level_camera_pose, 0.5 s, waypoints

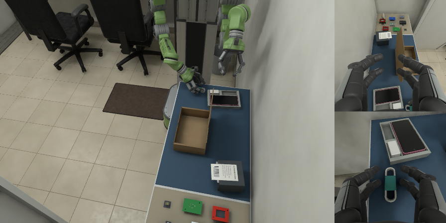R 151 1058 1014, 67 71 -21, -30 0 -95, 46, tips 18 -31 146, 18 30 147, -18 31 147, -18 -30 147. L 245 750 800, -17 69 -70, -97 -1 23, 32, tips 19 24 147, 18 -24 147, -18 -24 147, -18 24 147. Base. Camera 1091, -4 79 62, 100 5 0
R538765504567571479470500405046t500500500i500500500m500500500r500500500 L561687450483569430403499523032t500500500i500500500m500500500r500500500 B500500500

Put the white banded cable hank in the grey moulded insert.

R538765504567571479470500405033t500503500i500494499m500494499r500506499
